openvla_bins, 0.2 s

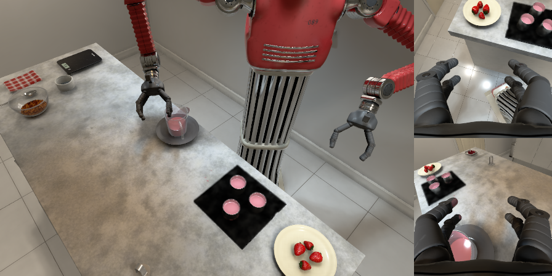R -207 -95 1109, 13 96 -23, -99 13 -2, 90, tips 18 -53 147, 18 53 147, -18 52 147, -18 -53 147. L 504 45 994, -36 92 17, -84 -40 36, 90, tips 19 53 147, 18 -53 147, -18 -53 146, -18 53 147. Camera 936, 1 -67 -74

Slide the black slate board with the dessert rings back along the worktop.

138 145 115 139 147 141 179 128 128 128 128 129 128 128 129 128 128 128 128 128 128 128 128 128 128 183 128 128 128 128 128 128 128 128 128 128 128 128
